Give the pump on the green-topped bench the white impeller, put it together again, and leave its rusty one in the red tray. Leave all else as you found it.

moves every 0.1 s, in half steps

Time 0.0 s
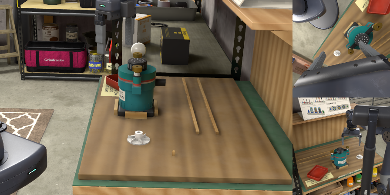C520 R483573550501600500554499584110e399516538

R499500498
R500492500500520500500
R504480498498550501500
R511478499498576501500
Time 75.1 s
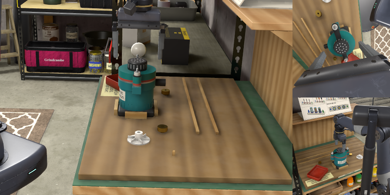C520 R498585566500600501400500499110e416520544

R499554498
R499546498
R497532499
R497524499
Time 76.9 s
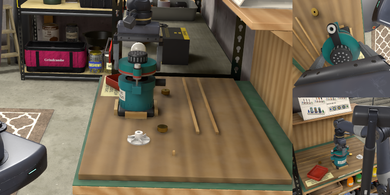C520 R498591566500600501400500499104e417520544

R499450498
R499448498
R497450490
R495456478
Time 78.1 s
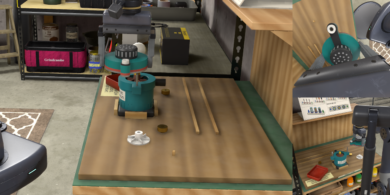C520 R491578526500600501400500499104e407517535

R478500392
R479504395
R482518408
R485536426
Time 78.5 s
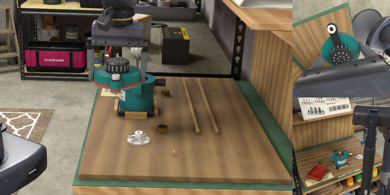C520 R487580507500600501400500499104e406517532

R489558447
R493578465
R496594484
R497602495
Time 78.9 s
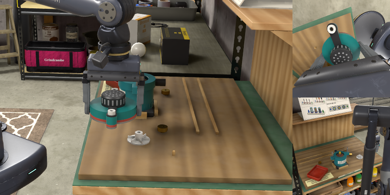C520 R486600498500600500400500499104e410518529

R498598501
R498588501
R498568501
R498548501
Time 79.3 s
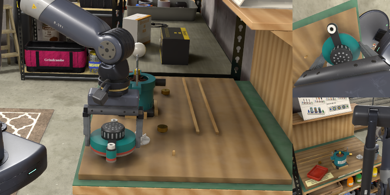C520 R486618498500600500400500499104e416520527

R498526501
R498514501
R497506499
R497504499
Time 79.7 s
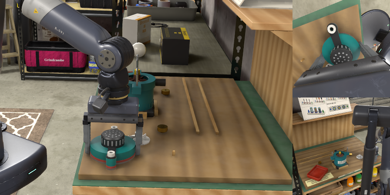C520 R486622499500600500400500499104e418520526

R497502499
hold
hold
R499498498
hold
hold
R498498501
hold
hold
R499496498
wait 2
R498498501
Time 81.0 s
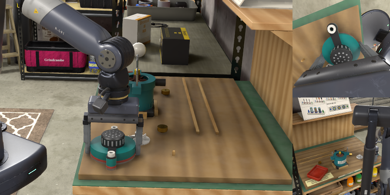C520 R486622498500600500400500499104e418521526

R498500501500500500510
hold
hold
hold
R497476499
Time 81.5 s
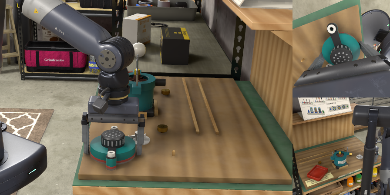C520 R486622498500600500400500499110e418521526

R498450501
R498426501
R498408501
R499396498
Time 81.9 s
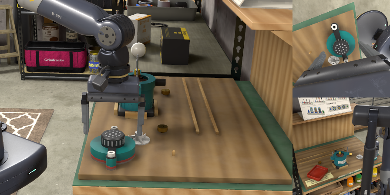C520 R485607499500600500400500499110e412519528

R501396502500500500460
R501402515500500500460
R504410532500500500460
R510430556500500500460
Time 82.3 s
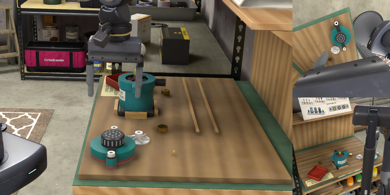C520 R486588501500600500400500499093e407517531

R515452578500500500460
R517476593500500500460
R516492601500500500460
R517498602
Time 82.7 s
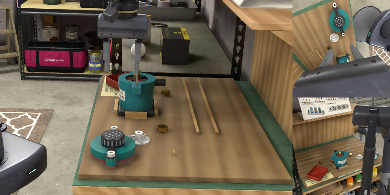C520 R489579519500600499400500499057e406517534

R518500604
R519500601
R518500600
R519500601
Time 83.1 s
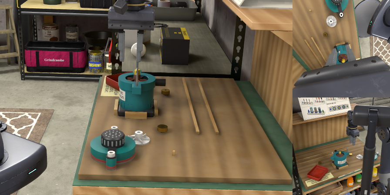C520 R494579544500600499400500499031e410518538

R517500598
R514506588
R509512568
R507524542
